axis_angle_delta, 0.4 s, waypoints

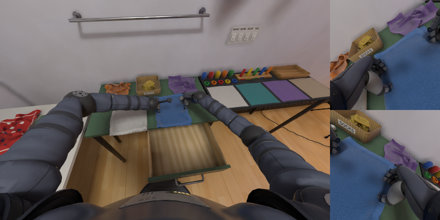R 671 -143 821, 1 14 -99, 99 14 3, 42, tips 15 18 124, 21 75 125, 4 75 125, -13 76 122, -27 78 109. L 639 48 821, 6 -14 -99, -99 -15 -4, 41, tips 15 -19 124, 21 -75 125, 4 -75 125, -12 -76 121, -28 -78 109. Base. Head 0 52. Camera 125 0 1458, 62 0 -79, 0 -100 0

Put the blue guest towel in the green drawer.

right position: -0.1 0.0 -0.6; rotation: -0.37 0.76 -0.54 0.3; gripper: 4.0; thumb: 0.0 0.2 0.0; index: 0.1 -0.1 0.0; middle: 0.0 -0.2 0.0; ring: 0.0 -0.2 0.0; little: 0.0 -0.2 0.0
left position: -0.1 0.0 -0.6; rotation: 0.17 0.98 0.05 0.1; gripper: 4.1; thumb: -0.1 -0.2 0.0; index: 0.0 0.2 0.0; middle: 0.0 0.1 0.1; ring: 0.0 0.2 0.0; little: 0.0 0.3 0.0
base: 0.0 0.0 0.0
head: 0.1 0.0
